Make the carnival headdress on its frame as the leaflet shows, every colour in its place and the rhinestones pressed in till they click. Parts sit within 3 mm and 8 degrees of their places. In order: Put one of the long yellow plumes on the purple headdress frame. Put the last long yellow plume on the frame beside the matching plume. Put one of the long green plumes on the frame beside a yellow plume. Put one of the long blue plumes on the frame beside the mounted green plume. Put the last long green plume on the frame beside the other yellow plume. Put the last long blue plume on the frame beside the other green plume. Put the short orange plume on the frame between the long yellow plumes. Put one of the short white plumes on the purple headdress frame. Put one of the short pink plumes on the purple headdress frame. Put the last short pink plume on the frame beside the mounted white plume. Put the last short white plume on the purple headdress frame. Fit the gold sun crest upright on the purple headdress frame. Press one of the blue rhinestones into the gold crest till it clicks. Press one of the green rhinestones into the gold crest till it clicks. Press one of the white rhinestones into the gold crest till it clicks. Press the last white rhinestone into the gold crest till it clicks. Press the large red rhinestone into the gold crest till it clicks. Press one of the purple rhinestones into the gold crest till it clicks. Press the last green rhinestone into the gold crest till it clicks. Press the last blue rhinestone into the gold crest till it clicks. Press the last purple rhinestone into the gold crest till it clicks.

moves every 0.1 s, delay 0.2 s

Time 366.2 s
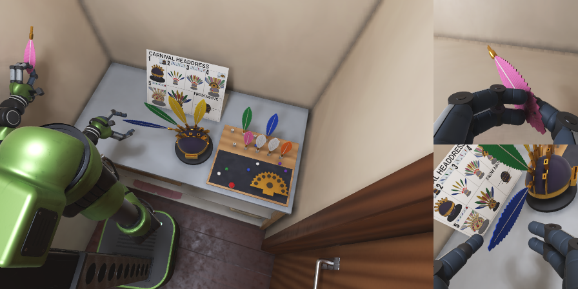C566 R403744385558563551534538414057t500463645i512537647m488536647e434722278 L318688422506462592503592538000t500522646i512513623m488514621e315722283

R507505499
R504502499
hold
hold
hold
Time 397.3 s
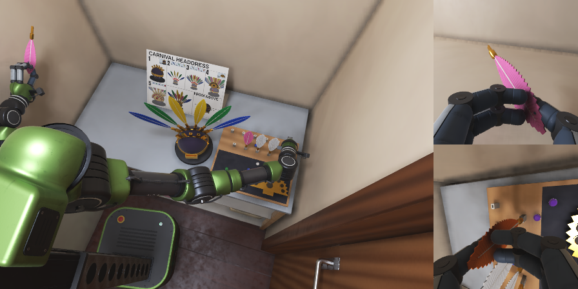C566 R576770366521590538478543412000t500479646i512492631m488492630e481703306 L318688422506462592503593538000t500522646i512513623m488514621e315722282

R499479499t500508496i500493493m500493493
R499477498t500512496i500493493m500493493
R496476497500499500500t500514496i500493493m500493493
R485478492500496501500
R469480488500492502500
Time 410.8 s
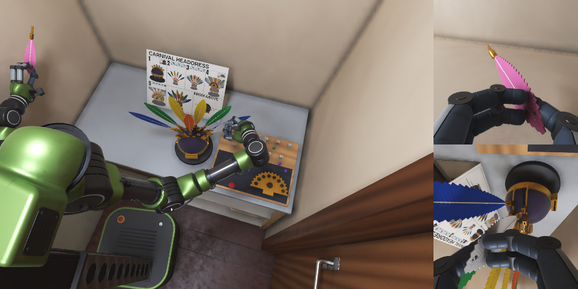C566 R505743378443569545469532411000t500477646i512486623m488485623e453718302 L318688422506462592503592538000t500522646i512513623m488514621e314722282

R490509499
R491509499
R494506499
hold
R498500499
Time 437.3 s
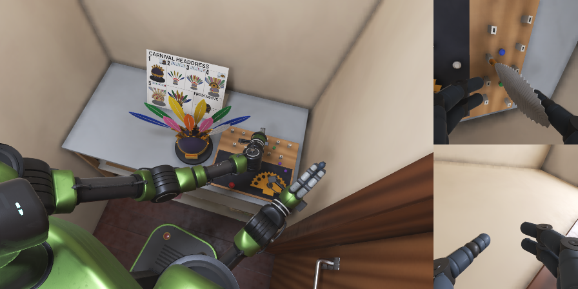C566 R566669308552429548448429452038t500472645i512527647m488527647e470732219 L548770375527589537519457588057t500538645i512464647m488464646e451707308

Lt500491500i500508500m500508500
Lt500491501i500504502m500504502
Lt500491501i500511498m500511498
Lt500491501i500511498m500511498
Lt500490500i500511498m500511498
Lt500492499i500511497m500511497
Li500510497m500510497
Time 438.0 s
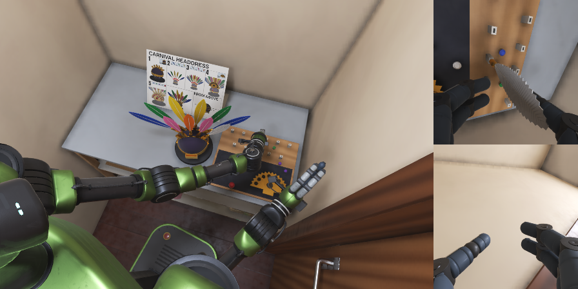C566 R566669308552429548448429452038t500472645i512527647m488527647e470732219 L548771375527589537519457588032t500526646i512476646m488476645e451707309

Li500510496m500510496
Lt500499500i500510496m500510496
Li500510495m500510495
Li500510495m500509495
Li500509495m500509495
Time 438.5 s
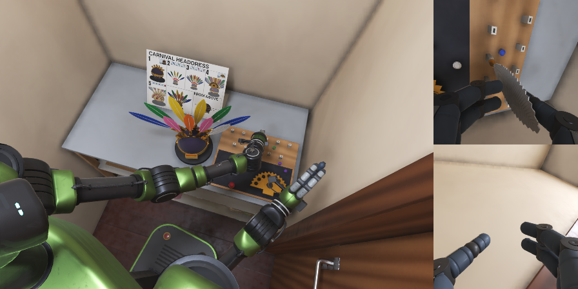C566 R566669308552429548448429452038t500472645i512527647m488527647e470732219 L548770375527589537519457588011t500519645i512491641m488491640e451707309

Li500509495m500509495
Li500509494m500509494
Li500508494m500508494
L499497500i500508494m500508494
L499493500i500508494m500508494
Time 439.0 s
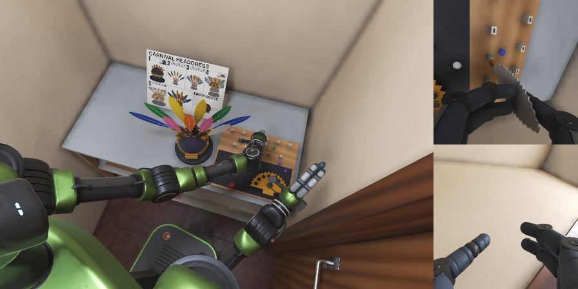C566 R566669308552429548448429452038t500472645i512527647m488527647e470732219 L548770375527589537519457588000t500519645i512504633m488503633e451707309

L499488499t500497499i500508493m500508493
L498483499t500495499i500507493m500507493
L499479499t500491498i500507493m500507493
L499477500t500488497i500507493m500507493
L498478499t500486495i500507493m500507493
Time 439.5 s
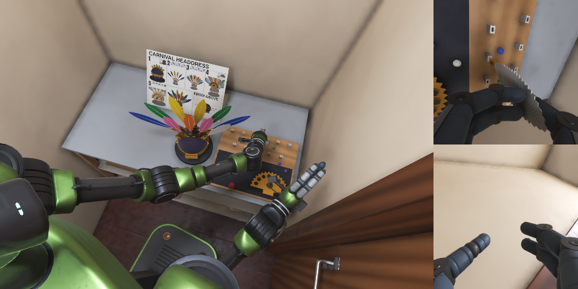C566 R566669308552429548448429452038t500472645i512527647m488527647e470732219 L548766375527589537519457588000t500523646i512512626m488513625e450708308

L491483496500500499500
L482488493501500497500t500495499i500502500m500501501
L469490488501500495500t500496499
L457489485500500493500i500501501
L448487483500500492500i500501500m500500501
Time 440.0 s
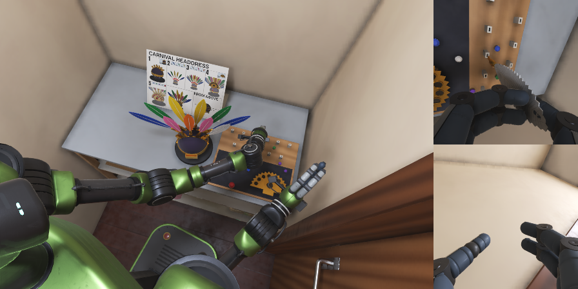C566 R566669308552429548448429452038t500472645i512527647m488527647e470732219 L545759373528588538518456588000t500523647i512514623m488515622e443715305

L441485483499501491500
L435482483498501491500m500501499
L430479484497501491500
L427477487496501491500
L425476490495500491500
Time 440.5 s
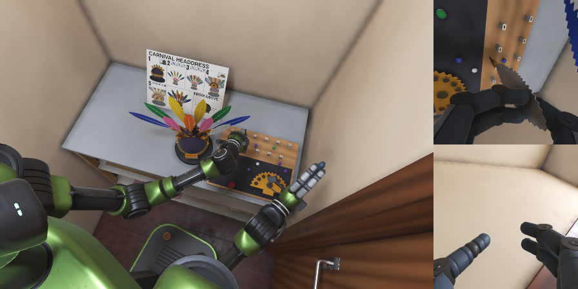C566 R566669308552429548448429452038t500472645i512527647m488527647e470732219 L521753366540584536514456589000t500524647i512514623m488514623e415730296

L424475494494500491500
L423475497494499491500
L423476501494498491500
L423478505494496491500
L423480509494494490500
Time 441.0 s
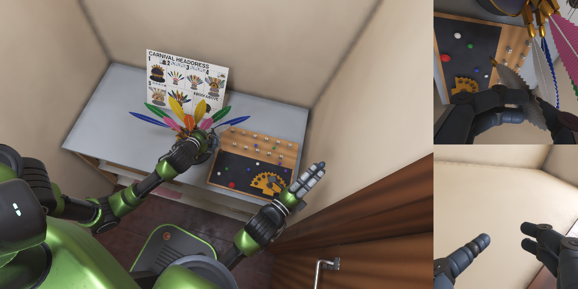C566 R566669308551429548448429452038t500472645i512527647m488527647e470732219 L488742363552581529508462592000t500524647i512514623m488514623e388735285

L424483513495493489500
L430487515496492489500
L437491516497492490500
L444496517499492490500
L447500518500492490500
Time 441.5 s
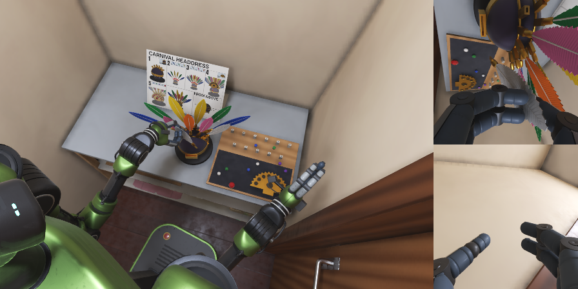C566 R566669308551429548448429452038t500472645i512527647m488527647e470732219 L455734368562574528494469595000t500524647i512514623m488514623e379733268

L450504520501491489500
L453506521501491489500
L459509520502492490500
L467511517502493492500
L482513511502495495500
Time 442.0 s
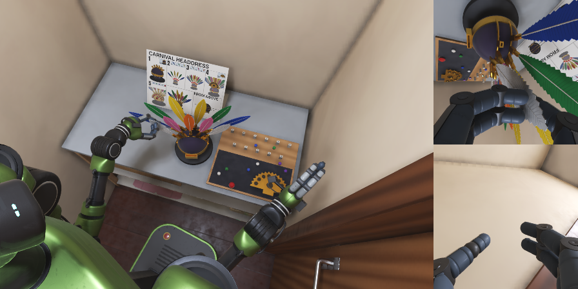C566 R566669308552429548448429452038t500472645i512527647m488527647e470732219 L435735376568564535479472594000t500524647i512514623m488514623e383732260

L495513505501498497500
L502509501
hold
hold
hold
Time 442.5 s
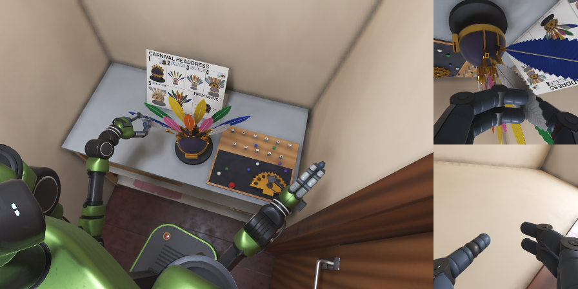C566 R566669308552429548448429452038t500472645i512527647m488527647e470732219 L427740381571558540471472592000t500524647i512514623m488514623e387731259

hold
hold
hold
L500499499
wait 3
L504502499499500502500
L508504499498501503500
L510505499
L508507499
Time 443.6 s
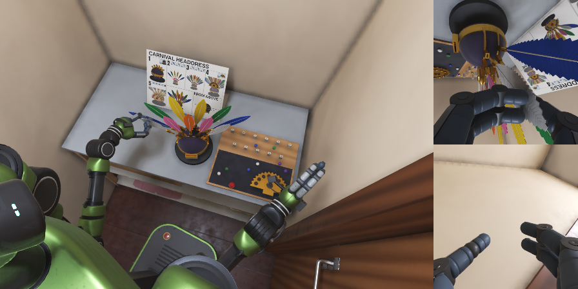C566 R566669308552429548448429452038t500472645i512527647m488527647e470732219 L428740381571558540471472592000t500524647i512514623m488514623e386731259

L508509499
L508510499
L509510498
L508509498
L505506499
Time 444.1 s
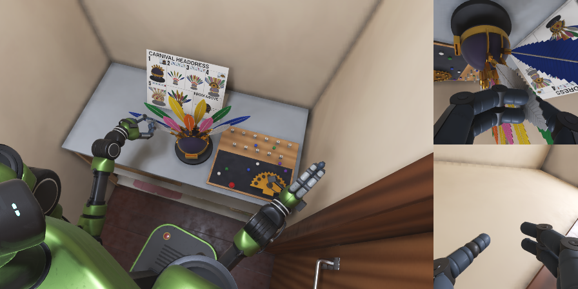C566 R566669308552429548448429452038t500472645i512527647m488527647e470732219 L432744381570560538473473592000t500524647i512514623m488514623e384731260

hold
hold
R503505507496499500500t500498500i500503500m500503500 L500500500t500496499
R506513516490499501500 L500500501t500499500i500501500m500501500
R511528527480497502500i500502500 L499499502t500501500i500499500m500499500
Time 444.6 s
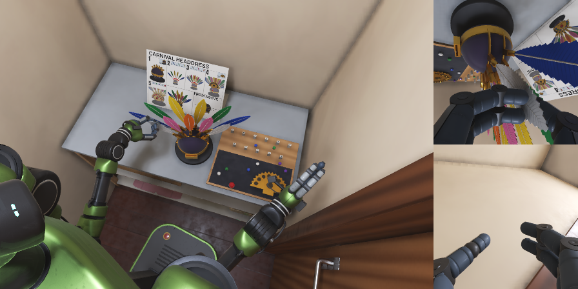C566 R566669308552429548448429452038t500472645i512527647m488527647e470732219 L434746381570560539473473592000t500524647i512514623m488514623e384731260

R513543533471494503500 L497497502t500502500i500498501m500498501
R512557533465492504500 L491489502t500503500i500497501m500497501
R510563530462490504500 L485481501t500504500i500496502m500496502
R506566525461488504500 L481477501t500504499i500480514m500480514
R504566520461487503500 L480476502t500502499i500473517m500472518
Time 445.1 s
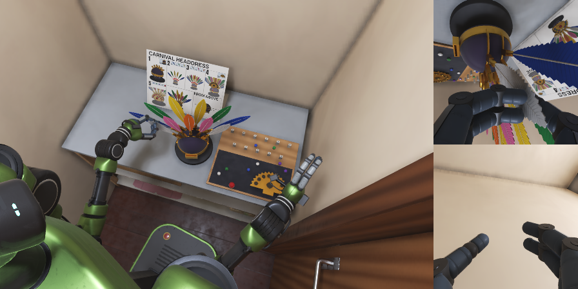C566 R571687321549454574454414478043t500470645i512529647m488530647e476734226 L432744382570560538473473592000t500527647i512512624m488512624e385732261

R501566516462487503500 L483475506497498495500t500500499i500473516m500475514
R500565513462487503500 L485472510493496488500i500479510m500479510
R499565511462487503500 L487466515489492479500t500499500i500487505m500486506
R497563509461487502500 L486460518486489473500i500492503m500491504
R496562508461486502500 L486456519486487468500i500495501m500495502
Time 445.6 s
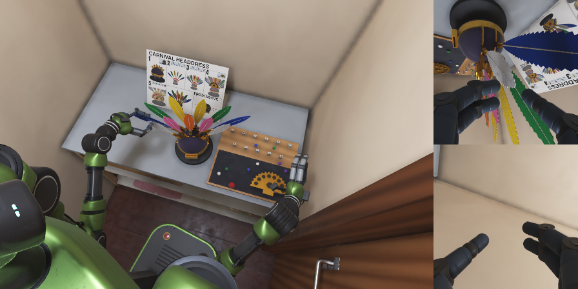C566 R572718330534507594458412521043t500470645i512529647m488530647e486735234 L425733384574556538468480593032t500529646i512480645m488480644e389733267

R494560507462486501500 L486454519487486466500
R493559505462487501500 L488455518489485465500
R491558504462487501500 L489455516491484464500
R490556503462487501500 L490456514494484463500
R489555503461487501500 L490457512496484463500
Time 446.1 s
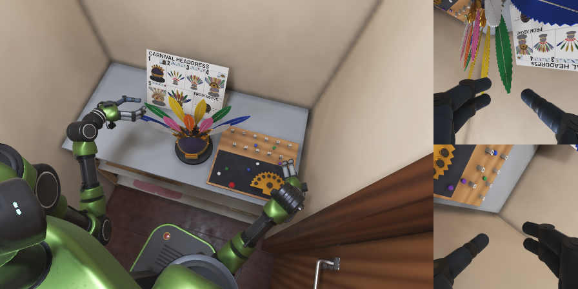C566 R569747334514560579451435558043t500470645i512529647m488530647e497734245 L420713393586524546449519584038t500528646i512473646m488474647e389735276

R488554503461488500500 L490459510498485463500
R486552503461488500500 L491460509500486462500
R485547502463489500500 L490461506502487462500
R485541501466490500500 L490462504503488461500
R487530500473493500500 L489464500504489461500
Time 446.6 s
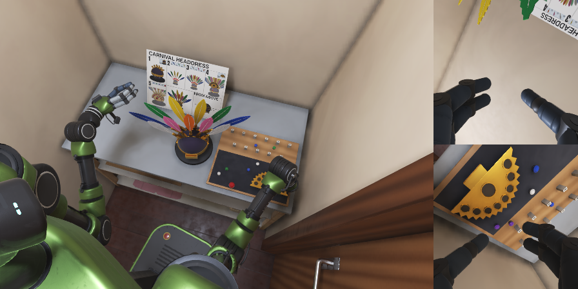C566 R564772334502594533438475575043t500470645i512529647m488530647e504730261 L416693399574480564453552571038t500528646i512473646m488474647e389734273

R490520500481495500500 L488466497505491461500
R494510500489497500500 L486468492505493461500
R497504499 L484471489505495462500
L482475485504496465500
L481480483503497468500
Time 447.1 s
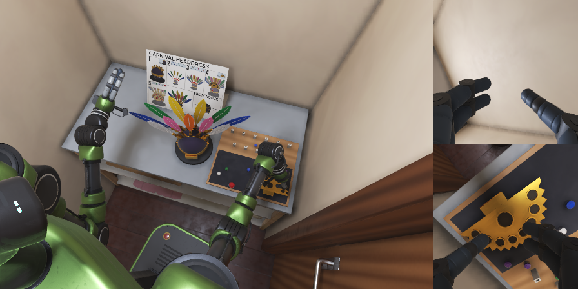C566 R560783334500600501432500573043t500470645i512529647m488530647e506726270 L410679399544444571476568569038t500528646i512473646m488474647e388734269

L481486481502498474500
L482491482500499480500
L487495488500499488500
hold
L498499498500500498500
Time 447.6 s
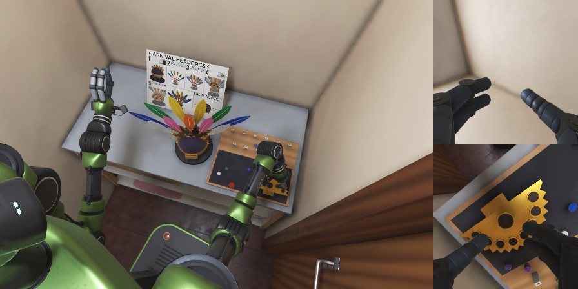C566 R560784334500600500431500573043t500470645i512529647m488530647e506726271 L401670392510429570506571571038t500528646i512473646m488474647e386732262

hold
hold
hold
hold
L499499498
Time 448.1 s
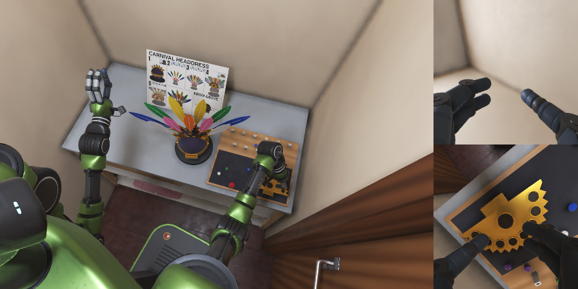C566 R560784334500600500431500573043t500470645i512529647m488530647e506726271 L400670391508429570508571570038t500528646i512473646m488474647e386732261

R500500498
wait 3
Rt500499500
Rt500493502i500507502m500506502
Rt500479504i500521504m500521504
Rt500466502i500535501m500535501
Rt500468499i500535498m500535498
Rt500475496i500525496m500525496
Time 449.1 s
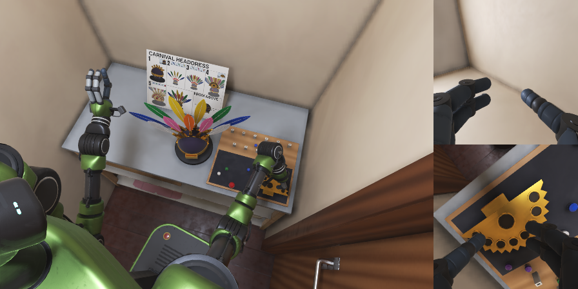C566 R560784334500600500431500573070t500456649i512543650m488543650e506726271 L400670391508429570508571570038t500528646i512473646m488474647e386732261

Rm500512497
Rt500494498
hold
R500501499t500504500i500496500m500496500
R500508499t500512500i500488500m500488500
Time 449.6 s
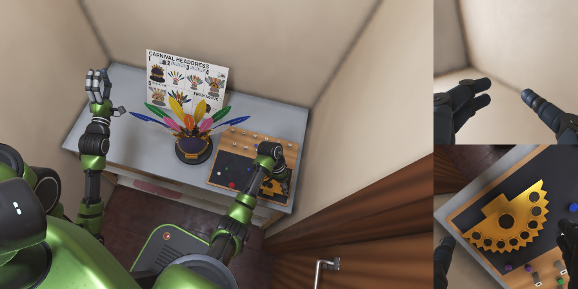C566 R560784334500600500431500573126t500425646i512574647m488573647e506726271 L400670391508429570508571570038t500528646i512473646m488474647e386732261

R500516499t500512500m500489500
R500525500t500511499i500490499m500490499
R500530500t500511499i500490499m500490499
R500527499t500511500i500489500m500489500
R499520499t500512500i500488500m500488500
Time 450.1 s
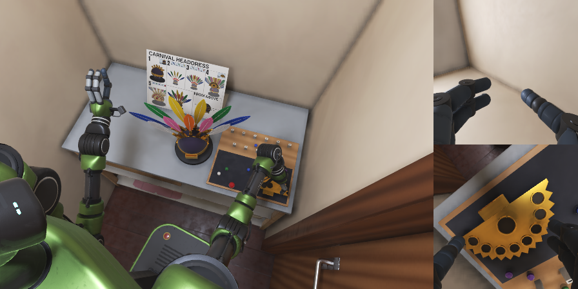C566 R560792334500600500431500573099t500442645i512558647m488557647e507725271 L400670391508429570508571570038t500528646i512473646m488474647e386732261

R499511499t500513496i500488497m500488497
Rt500512492i500488493m500488493
Rt500514485i500487487m500487486
Rt500512488i500487487m500488487
Rt500502500i500498500m500499500
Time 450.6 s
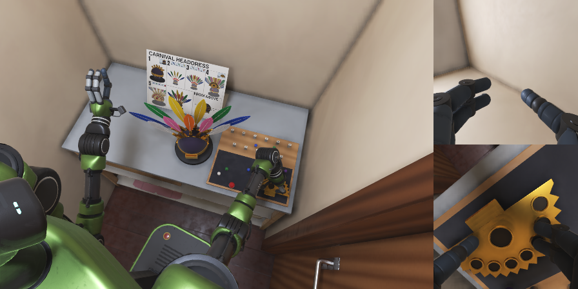C566 R560797334500600500431500573063t500460640i512540642m488539642e507725272 L400670391508429570508571570038t500528646i512473646m488474647e386732261

Rt500506498i500496499m500496499
Rt500499499i500501499m500501499
Rt500504496i500496496m500496496
Rt500507496i500495497m500495497
Rt500509496i500493498m500493498
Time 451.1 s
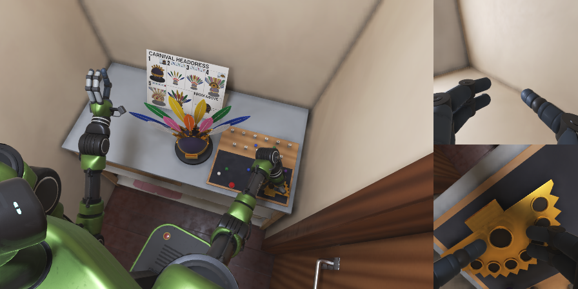C566 R560797334500600500431500573045t500469631i512531633m488531633e507725272 L400670391508429570508571570038t500528646i512473646m488474647e386732261

R501499499t500498499i500500498m500500498
R504499498m500502499
R506499496
R505499497
Rm500501500
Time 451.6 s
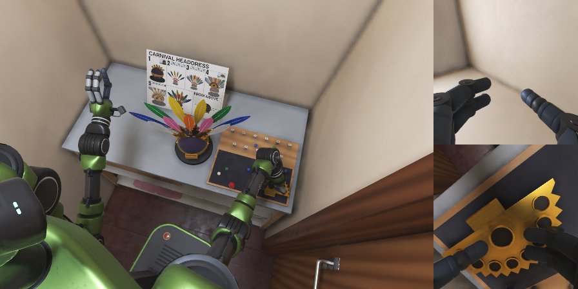C566 R561797333500600500432500573042t500470629i512529630m488529630e508725272 L400670391508429570508571570038t500528646i512473646m488474647e386732261

hold
hold
R499505498501500500500
R498510498
R498511498
R499507499
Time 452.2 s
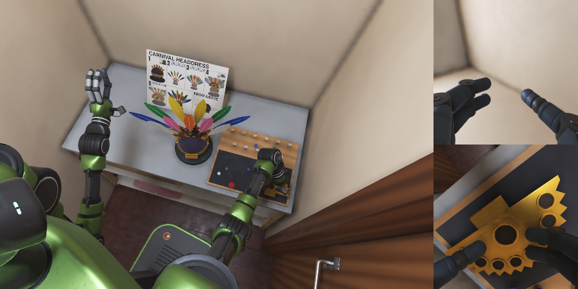C566 R561798333500600500431500573043t500470629i512529630m488529630e508725272 L400670391508429570508571570038t500528646i512473646m488474647e386732261

hold
hold
hold
Rt500504500i500496500m500496500
Ri500495500m500495500
Rt500504500i500495500m500495500
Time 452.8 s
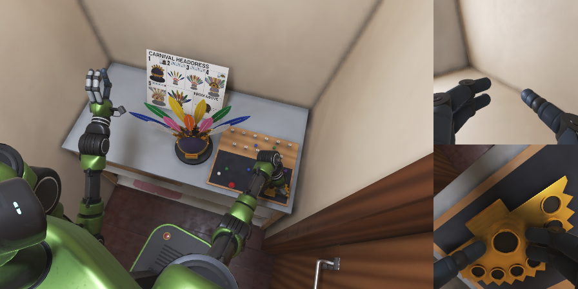C566 R561801333500600501431500573041t500470629i512529630m488529630e508725272 L400670391508429570508571570038t500528646i512473646m488474647e386732261

Rt500504500i500495500m500495500
Rt500504500i500495500m500495500
Rt500504500i500495500m500495500
Rt500504500i500495500m500495500
Rt500504500i500495500m500495500
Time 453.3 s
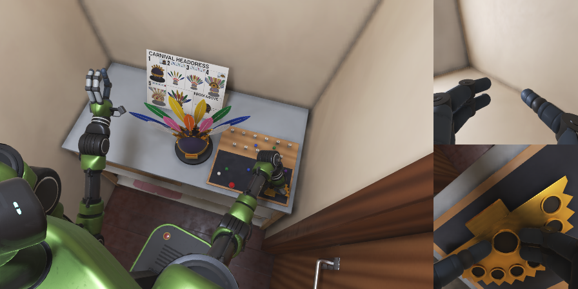C566 R561801333500600501431500573027t500477629i512521630m488521630e508725272 L400670391508429570508571570038t500528646i512473646m488474647e386732261

Rt500504500i500495500m500495500
R500500499t500504501i500500501m500499500
Rt500500501i500499499
Rt500503498i500496498m500496498
Rt500507495i500493496m500493496
Rt500510494i500491495m500491495
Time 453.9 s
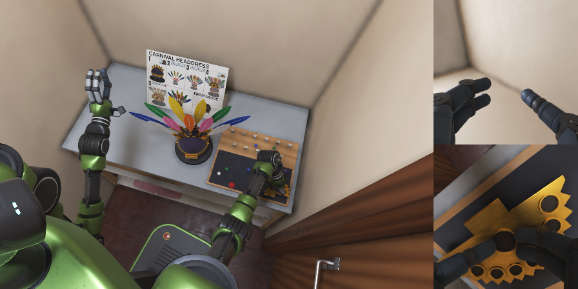C566 R561801333500600501431500573021t500480629i512518631m488518631e508725272 L400670391508429570508571570038t500528646i512473646m488474647e386732261

Ri500491496m500491496
L499499498
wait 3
R499499499
R499496499
R499492499
R500488500
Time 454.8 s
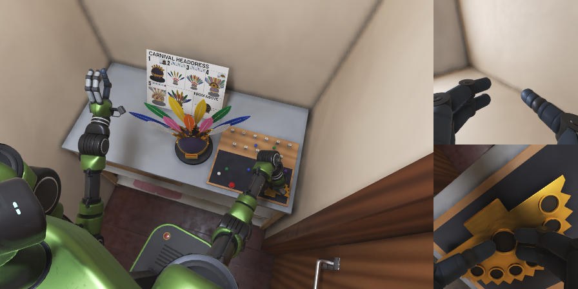C566 R561801333500600500431500573021t500480629i512518631m488518631e508725272 L400670391508429570508571570038t500528646i512473646m488474647e386732261

R501481499500500501500
R501476499
R492481505503500499500
R480490512507501495500
R460496521514501491500
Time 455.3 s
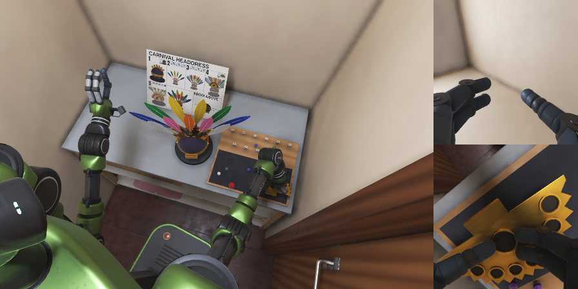C566 R561794333499600501432499573021t500480629i512518631m488518631e507725271 L400670391508429570508571570038t500528646i512473646m488474647e386732261

R445496527522502488500
R433493527528502488500
R428489523532501490500
R427485518535499492500
R427481514536497494500
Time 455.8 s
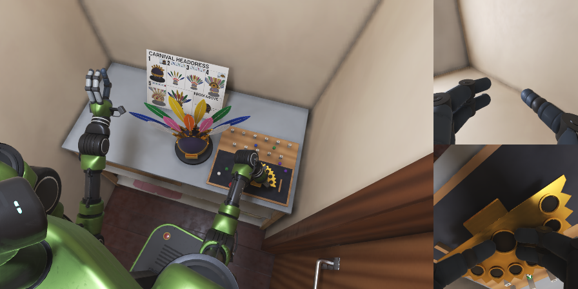C566 R538791345516593533432486572021t500480629i512518631m488518631e493732256 L400670391508429570508571570038t500528646i512473646m488474647e386732261

R428478512536495495500
R429476511536494496500
R430475512536492496500
R430475513536491496500
R430475515536490495500
